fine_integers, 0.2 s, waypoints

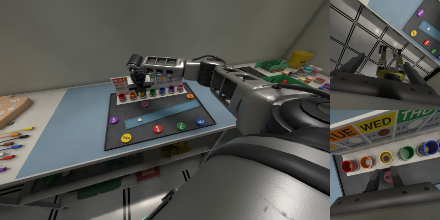R 594 -243 75, 32 -12 -94, -37 -93 0, 31. L 305 154 373, 0 0 -100, 0 -100 0, 110. Base. Head -37 46. Camera 105 -48 462, 56 -42 -72, -60 -80 0
59423,-24278,7467,29820,-5677,5279,3078,30500,15386,37323,31405,17,-2,11000,0,0,0,-6398,8001

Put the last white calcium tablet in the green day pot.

55053,-21275,6968,29824,-5675,5264,3379,30495,15376,37327,31407,16,6,11000,-25,3,-3,-6382,7993
